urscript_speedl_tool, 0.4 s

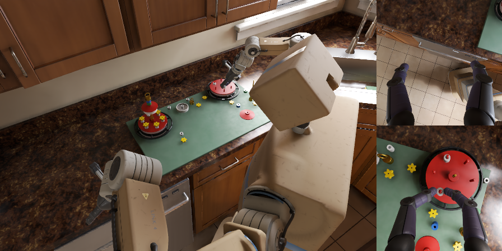R 168 821 1137, -32 88 34, 72 0 70, 13, tips 0 -13 146, 0 16 147. L -241 622 340, -37 88 30, 63 0 77, 126, tips 0 75 146, 0 -74 147. Base. Camera 917, -3 70 71, 100 4 0

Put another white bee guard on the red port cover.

speedl(in_tool([-0.024, 0.003, 0.046, 0.00, 0.00, 0.00]), a=5) # right
rq_move(255) # right
set_thumb([0.000, 0.000, 0.000]) # right
set_index([0.000, 0.000, 0.000]) # right
speedl(in_tool([0.000, 0.000, 0.000, 0.00, 0.00, 0.00]), a=5) # left
rq_move(0) # left
set_thumb([0.000, 0.000, 0.000]) # left
set_index([0.000, 0.000, 0.000]) # left
set_base([0.000, 0.000, 0.000])
